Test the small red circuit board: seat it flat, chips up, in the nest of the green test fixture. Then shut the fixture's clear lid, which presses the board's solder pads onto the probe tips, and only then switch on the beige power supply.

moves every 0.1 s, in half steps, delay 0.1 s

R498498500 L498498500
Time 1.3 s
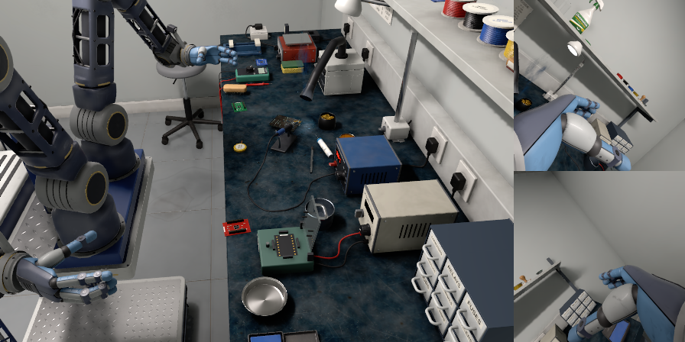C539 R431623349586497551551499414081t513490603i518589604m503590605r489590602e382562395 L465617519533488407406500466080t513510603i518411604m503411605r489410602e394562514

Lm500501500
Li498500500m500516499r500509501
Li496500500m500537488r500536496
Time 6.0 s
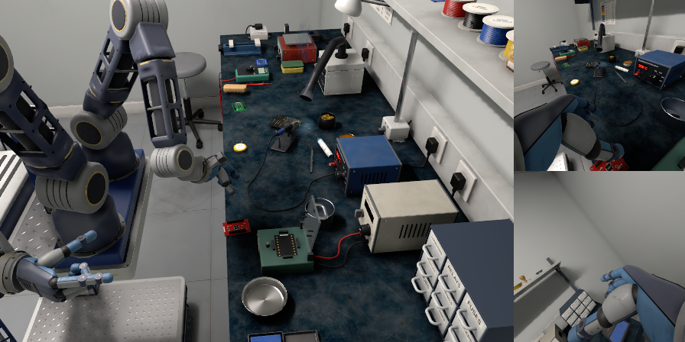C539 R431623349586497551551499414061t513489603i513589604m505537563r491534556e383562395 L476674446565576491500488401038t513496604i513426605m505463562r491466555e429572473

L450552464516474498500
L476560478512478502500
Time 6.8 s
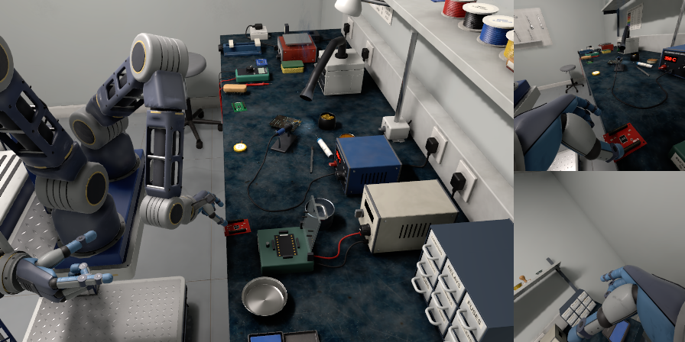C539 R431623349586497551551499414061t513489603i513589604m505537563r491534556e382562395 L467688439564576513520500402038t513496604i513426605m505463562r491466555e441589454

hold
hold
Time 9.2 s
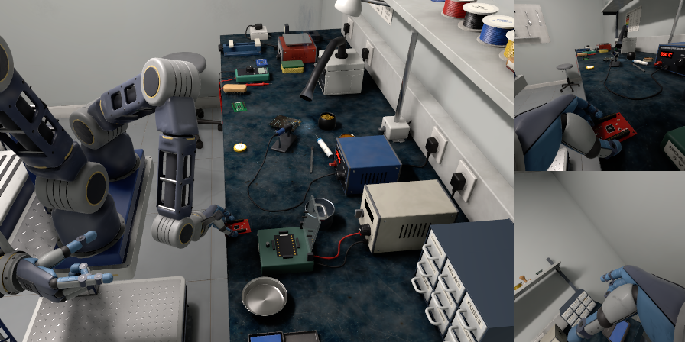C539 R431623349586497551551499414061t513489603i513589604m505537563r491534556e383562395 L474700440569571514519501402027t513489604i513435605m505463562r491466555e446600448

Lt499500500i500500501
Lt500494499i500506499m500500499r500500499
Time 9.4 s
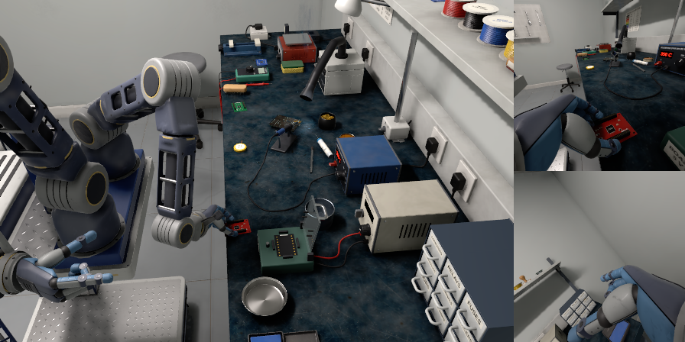C539 R431623349586497551551499414061t513489603i513589604m505537563r491534556e383562395 L474700440569571514519501402027t513489605i513436605m505463562r491466555e446600448

Lt501487499i501513498m500500497r500500497
Lt502483497i502517496
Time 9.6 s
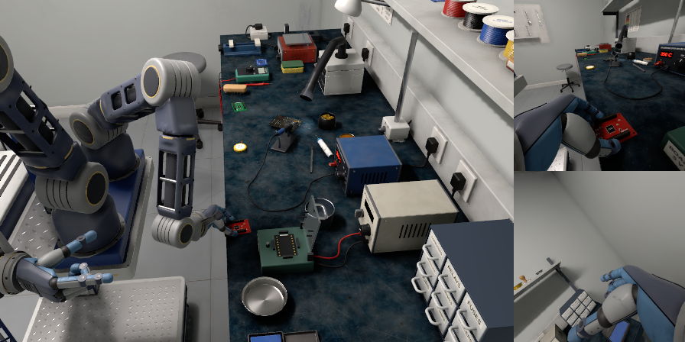C539 R431623349586497551551499414061t513489603i513589604m505537563r491534556e383562395 L474700440569571514519501402026t512488604i513437605m505463562r491466555e446600448

L498496500i502515497m500500497
L502482500500506500500t501481497i502518496m500500497r500500498e498488512
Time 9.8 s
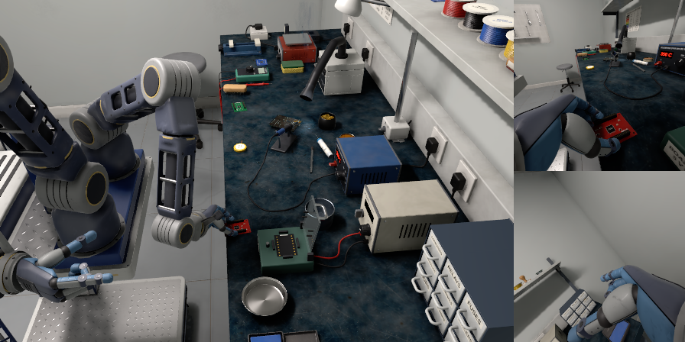C539 R431623349586497551551499414061t513489603i513589604m505537563r491534556e383562395 L474700439569571514519501402024t513487604i513437605m505463559r491466553e446599448

L506468500500512500500r500500498e492474520
L510464500500522498500m500500497r500500498e486466522
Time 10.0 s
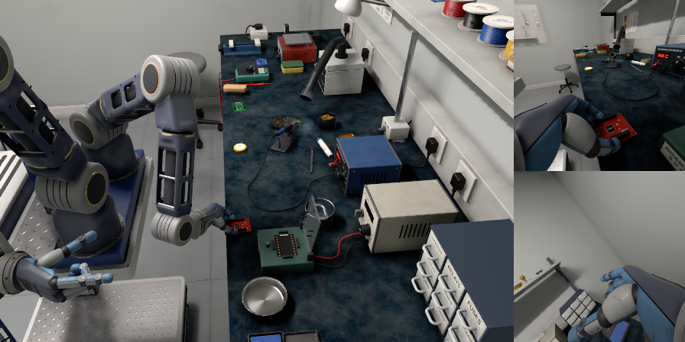C539 R431623349586497551551499414061t513489603i513589604m505537563r491534556e383562395 L474696439569571511515501401024t513487604i513437605m505463557r491466551e445597450

L516464498500532498500
L518466498500536500500m500500498r500499498
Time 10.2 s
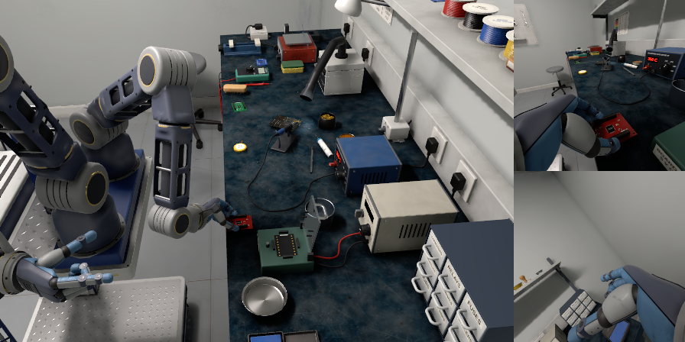C539 R431623349586497551551499414061t513489603i513589604m505537563r491534556e383562395 L476692439571571503503501400024t513487605i512437605m505463556r491466550e443593453

L518468496500538500500m500500498
L518470496498538500500
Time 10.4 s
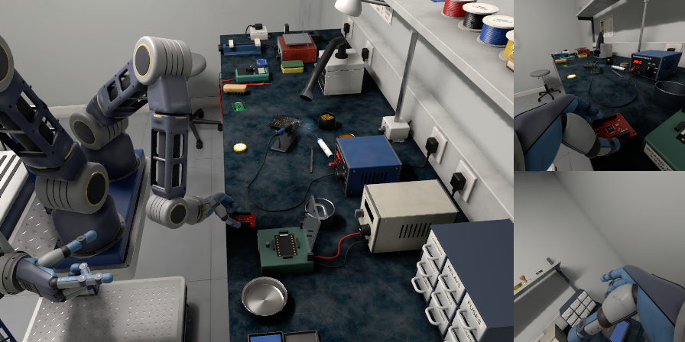C539 R431623349586497551551499414061t513489603i513589604m505537563r491534556e383562395 L478690438570571495492501400024t513487605i512437605m505463555r491465549e442590454

L520472496498536500500m500499498r500499498
L522472496500536500500
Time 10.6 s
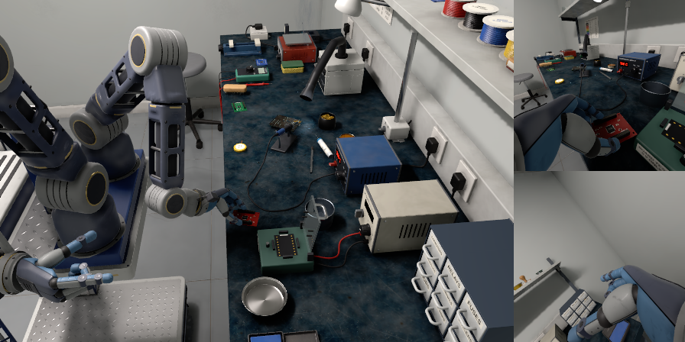C539 R431623349586497551551499414061t513489603i513589604m505537563r491534556e383562395 L480687437569571484478500402024t513487605i512437605m505463554r491465549e440586458

L522474496500536500500
L524476496500536500500
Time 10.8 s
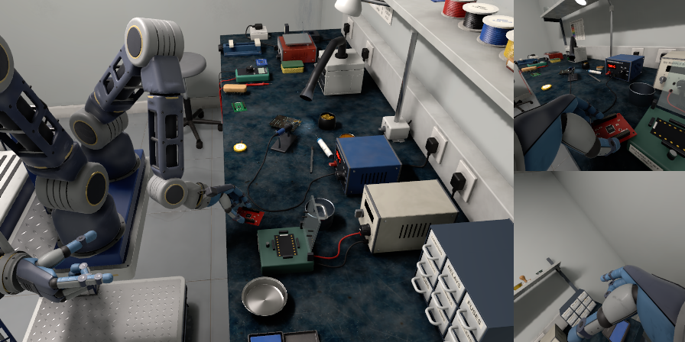C539 R431623349586497551551499414061t513489603i513589604m505537563r491534556e383562395 L483684436566571475464500407025t513487605i512437605m505462553r491464547e438583461

L526478496500536500500
L526480496500538500500
